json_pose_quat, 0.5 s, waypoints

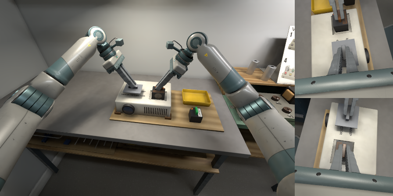R 678 -134 147, 13 51 -85, 97 -25 0, 9. L 710 -7 151, -14 -53 -84, -97 25 0, 11. Camera 142 -11 523, 77 -10 -63, -12 -99 0
{"right": {"position": [0.678, -0.134, 0.147], "rotation": [0.169, -0.761, -0.587, -0.217], "gripper": 0.009}, "left": {"position": [0.710, -0.007, 0.151], "rotation": [0.224, 0.587, -0.758, 0.173], "gripper": 0.011}}

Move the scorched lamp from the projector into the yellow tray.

{"right": {"position": [0.694, -0.239, 0.181], "rotation": [0.163, -0.773, -0.572, -0.220], "gripper": 0.000}, "left": {"position": [0.710, -0.008, 0.151], "gripper": 0.000}}
